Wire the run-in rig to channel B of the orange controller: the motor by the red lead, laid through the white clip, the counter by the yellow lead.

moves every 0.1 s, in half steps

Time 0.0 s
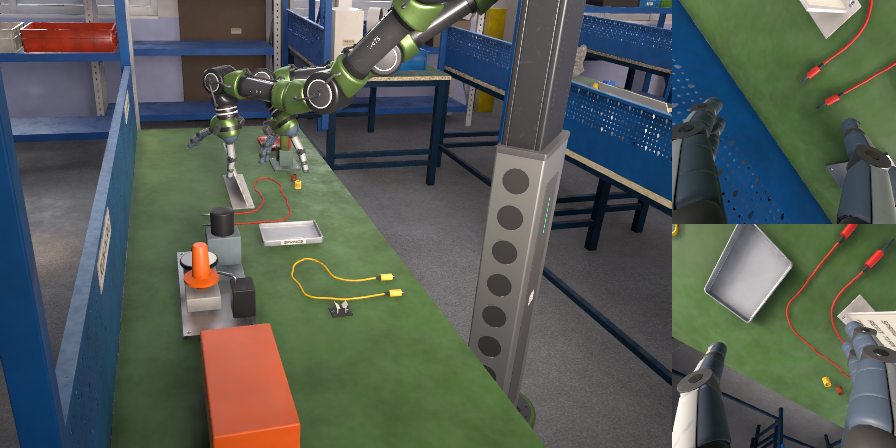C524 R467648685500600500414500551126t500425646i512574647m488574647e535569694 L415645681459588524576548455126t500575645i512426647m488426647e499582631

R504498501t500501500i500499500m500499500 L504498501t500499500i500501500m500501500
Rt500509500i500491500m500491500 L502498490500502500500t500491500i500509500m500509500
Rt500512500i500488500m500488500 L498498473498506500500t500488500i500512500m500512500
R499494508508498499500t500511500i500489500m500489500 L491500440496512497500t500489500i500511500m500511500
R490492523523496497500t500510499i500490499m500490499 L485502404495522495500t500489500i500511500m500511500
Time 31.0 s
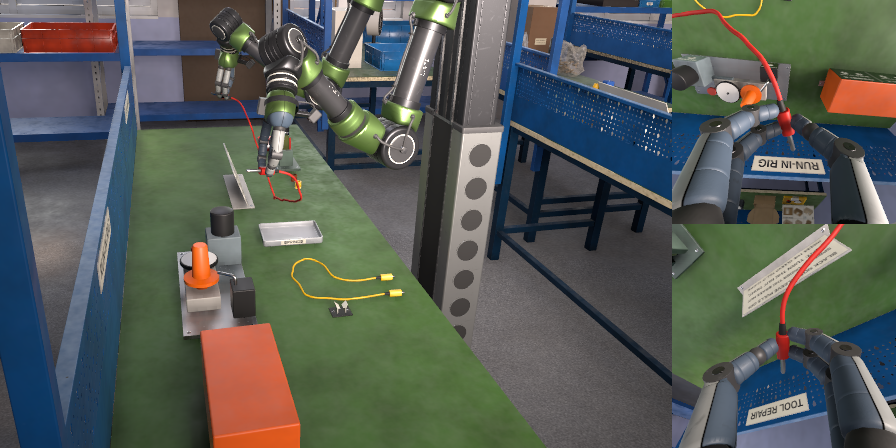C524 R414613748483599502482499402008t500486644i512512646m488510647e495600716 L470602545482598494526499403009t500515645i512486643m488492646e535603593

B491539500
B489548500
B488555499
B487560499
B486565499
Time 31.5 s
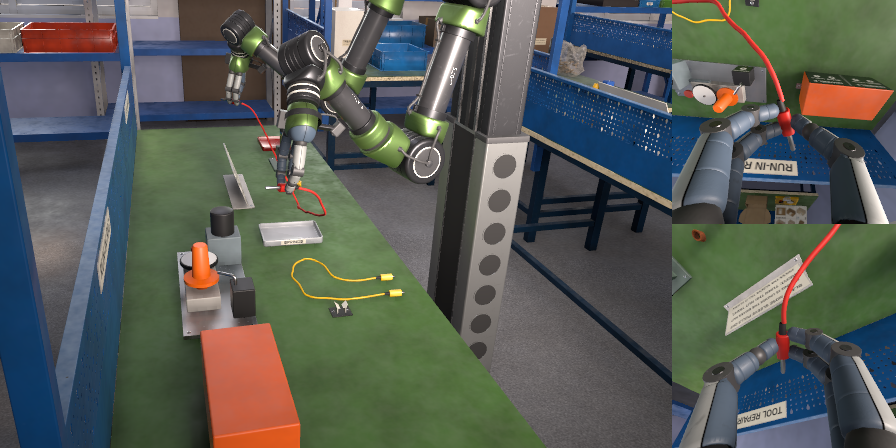C524 R425612728483599503482500402008t500486644i512512646m488510647e507600694 L481603524482598495526500403009t500515645i512486643m488492646e547603570

B484569500
B484570500
B484570500
B485569500
B485567500
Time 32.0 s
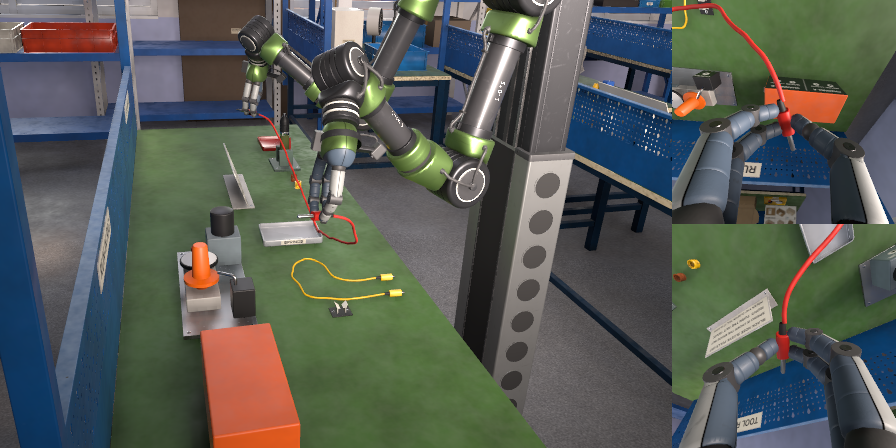C524 R444612693483599503482500402008t500486644i512512646m488510647e524600662 L499603489482598495526500403009t500515645i512486643m488492646e564603538

B486563499
R500500503 Lm500525486 B487557499
B489549500
B491541500
B493532500
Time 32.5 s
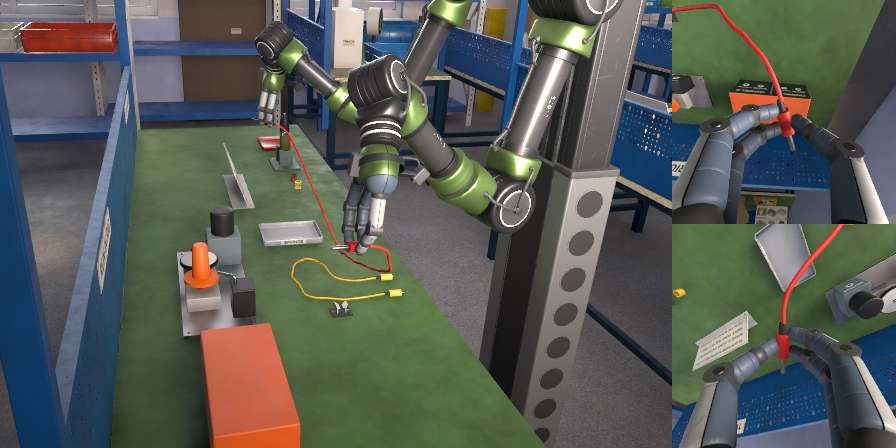C524 R457611667483598503482500402008t500486644i512512646m488510647e537600636 L512603463482598495525500403009t500515645i512486643m488492646e577603513

B495523500
B497512500
hold
Rt500530484i500472483m500469482
hold
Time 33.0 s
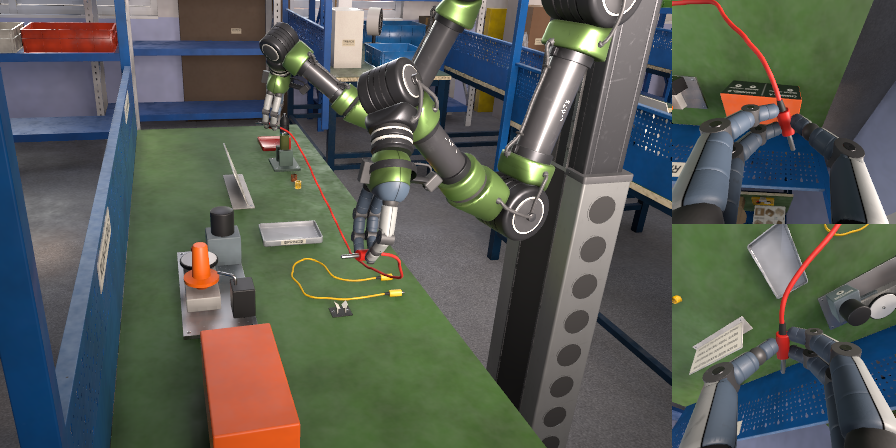C524 R460612662483599503482500402008t500486644i512512646m488510647e540600631 L515603458482598495525500403009t500515645i512486643m488492646e580603507

hold
hold
hold
hold
hold
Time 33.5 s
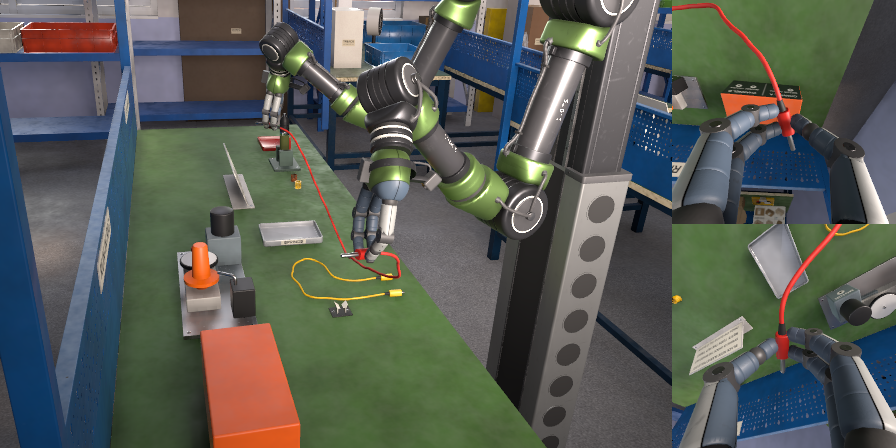C524 R460612662483599503482500402008t500486644i512511645m488510647e540600631 L515603458482598495525500403009t500515645i512486643m488492646e580603507

hold
hold
hold
hold
hold
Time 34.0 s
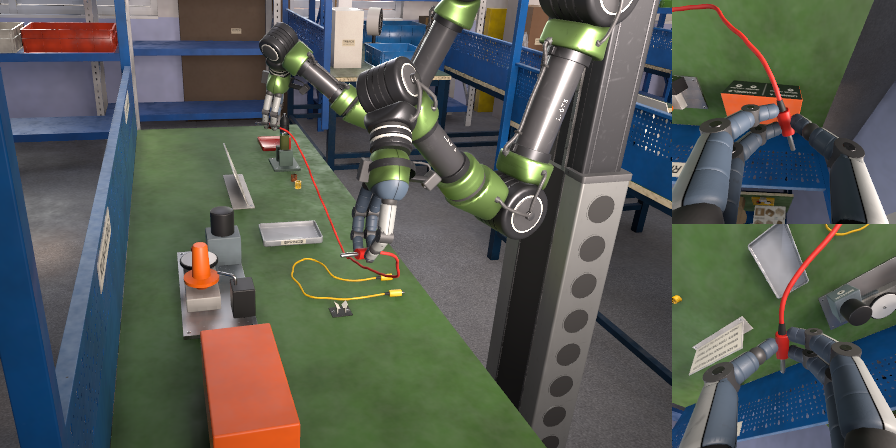C524 R460612662483599503482500402008t500486644i512511645m488510647e540600631 L514603458482598495525500403009t500515645i512486643m488492646e580603507

hold
Lt500478489
R504498499
R509500489494502509500 L505498494
R519504474488504518500 L510498483
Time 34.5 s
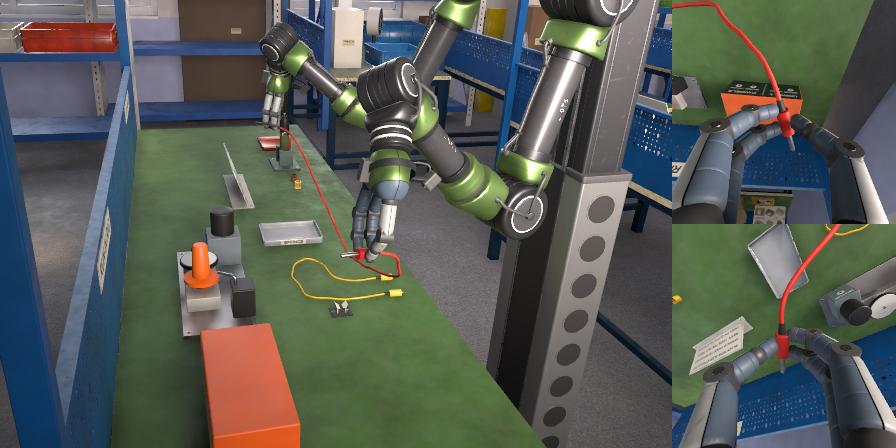C524 R460612662483598502482499402008t500486644i512511645m488510647e540600631 L515603458482598495525500403009t500514645i512486644m488492646e580603507

R532512445483508527500 L517496466500500497500
R548518419479512529500 L525494448
R558522395475516530500 L530494435501500494500
R564524383471518528500 L531494426501500494500
R567526376471518528500 L533494422501500494500
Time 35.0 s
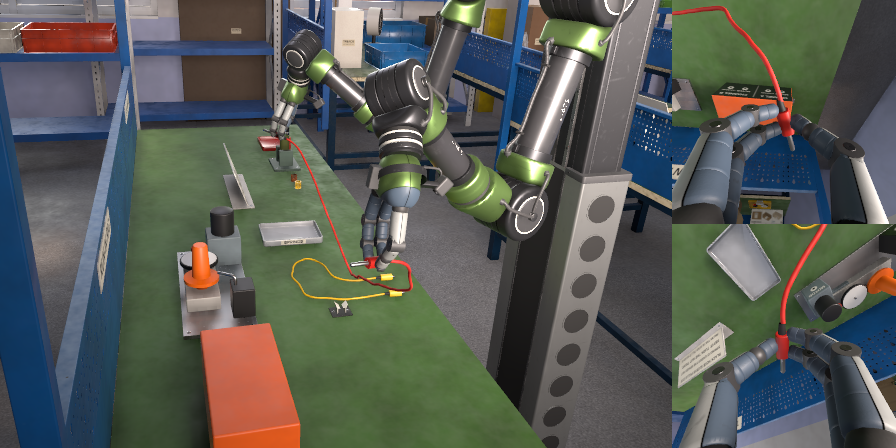C524 R467615647465593492476482405008t500486644i512511645m488510647e556605627 L518602449484599496525500403009t500514645i512486644m488492646e579602504

R567526374473518527500 L533494422501500494500
R567526374477518526500 L533492422501500494500
R567526374477520523500 L533490422501500494500
R567528374477520519500 L533492422501500494500
R567528374473520514500 L533492422501500494500
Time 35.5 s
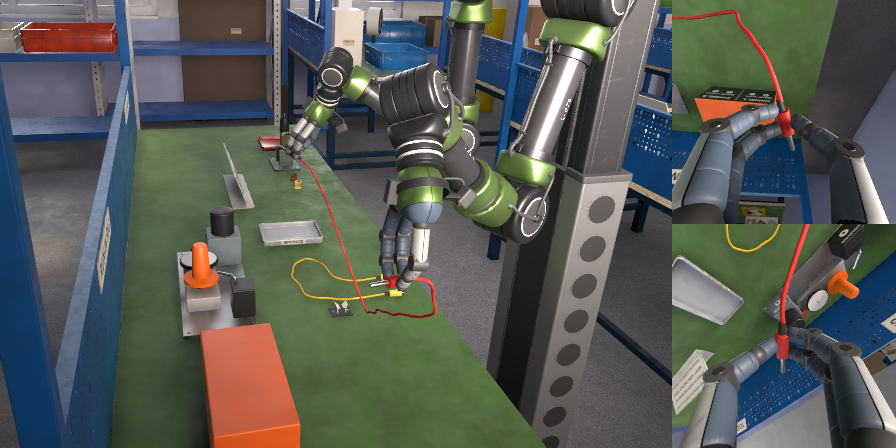C524 R479620622448584484469463412008t500486644i512511645m488509647e579606626 L524601434488599497525500403009t500514645i512486644m488492646e577600496

R566530375470518509500 L533494422501500494500
R566530375469518508500 L533492422501500494500
R562538377470520506500 L534492424501500494500
R562546380473522504500 L533492425501500494500
R557558383478526501500 L533492425501500494500
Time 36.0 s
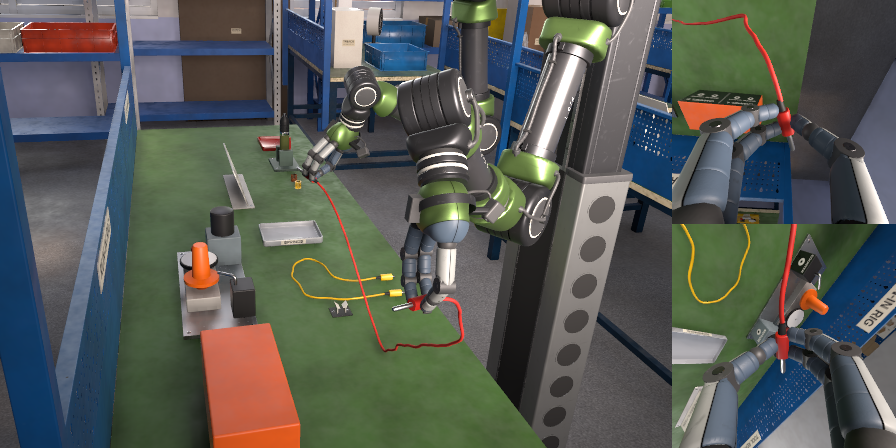C524 R491626598440577477460446425008t500485644i512511645m488509647e590604633 L530600419492600498525500403009t500514645i512486644m488492646e575597488

R555568385480528497500 L531492429499500496500
R551574385483528493500 L527494441499500496500
R551576385480530489500 L520494456
R549576386482530488500 L513496474
R550576388485532486500
